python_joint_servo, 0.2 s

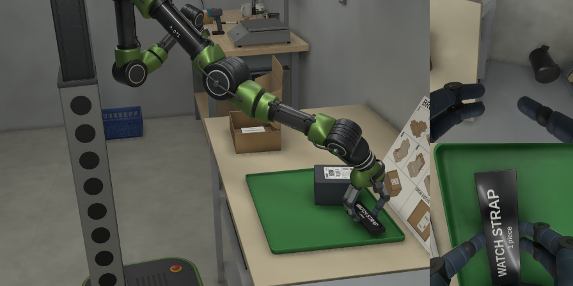R joints 43 39 36 34 -48 123, 581 -627 850, 0 0 -100, -100 5 0, 36, tips 0 -26 145, 12 27 147, -12 27 147. L joints 27 -9 134 -26 -86 -116, 418 420 1045, 39 0 -92, -1 100 0, 35, tips 0 26 129, 12 -26 130, -12 -25 131. Torso joints 724. Base. Camera -58 -1780 1589, 19 91 -38, 97 -23 -5
right.servo_j([0.753, 0.682, 0.634, 0.592, -0.840, 2.145])
right.gripper.move(0.036)
right.move_thumb(0.000, -0.026, 0.145)
right.move_index(0.012, 0.027, 0.147)
right.move_middle(-0.012, 0.027, 0.147)
left.servo_j([0.478, -0.165, 2.333, -0.453, -1.503, -2.023])
left.gripper.move(0.035)
left.move_thumb(0.000, 0.026, 0.129)
left.move_index(0.012, -0.026, 0.130)
left.move_middle(-0.012, -0.025, 0.131)
torso.move(0.724)
base.move(0.000, 0.000, 0.000)

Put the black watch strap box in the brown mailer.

right.servo_j([0.753, 0.606, 0.943, 0.503, -1.038, 2.296])
right.gripper.move(0.021)
right.move_thumb(0.000, -0.011, 0.140)
right.move_index(0.012, 0.015, 0.144)
right.move_middle(-0.012, 0.015, 0.144)
left.servo_j([0.480, -0.166, 2.333, -0.452, -1.502, -2.024])
left.move_index(0.012, -0.027, 0.131)
left.move_middle(-0.012, -0.026, 0.131)
